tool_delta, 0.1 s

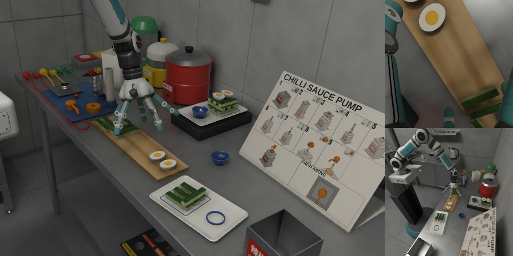R -124 577 1046, 21 95 -23, -63 31 71, 158, tips 0 -90 147, 113 -37 129, 53 73 146, -53 73 146, -110 -36 132. Camera 672, 3 48 87, 100 -5 0

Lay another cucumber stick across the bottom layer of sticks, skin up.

R496532502499500500500t500500500i500500500m499499500r500500500l496499496
